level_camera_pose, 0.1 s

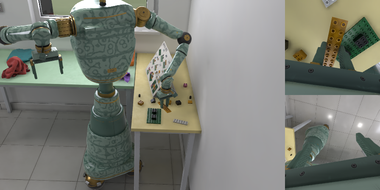R -432 706 1188, 1 100 0, -91 0 -42, 110. L 175 1157 1555, 0 100 0, -88 0 -47, 31. Base. Camera 1233, 1 57 82, 100 -2 0
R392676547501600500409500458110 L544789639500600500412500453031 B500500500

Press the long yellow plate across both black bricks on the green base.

L534790636500600500402500479001
